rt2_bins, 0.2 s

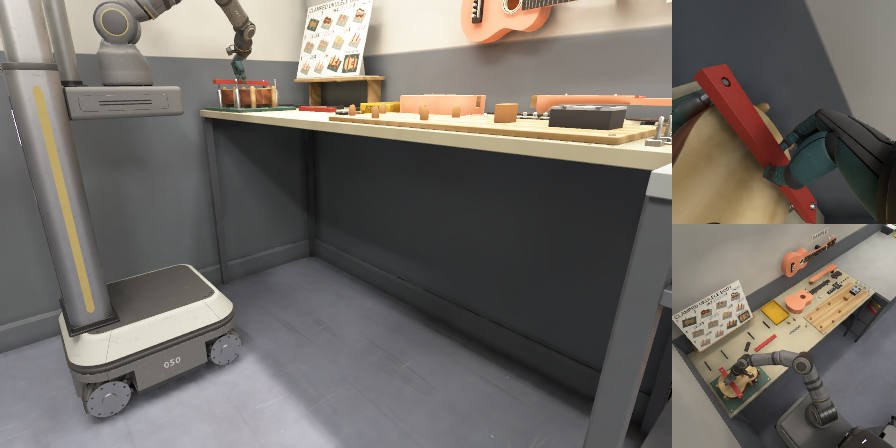R 537 254 913, 23 9 -97, 1 100 9, 14, tips 12 19 104, 13 54 105, 5 37 53. Base. Camera -229 -1298 877, 59 74 -32, 78 -63 -1

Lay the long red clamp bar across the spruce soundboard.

0 128 128 122 128 128 128 254 128 128 128 128 128 128 128 128 128 128 128 128
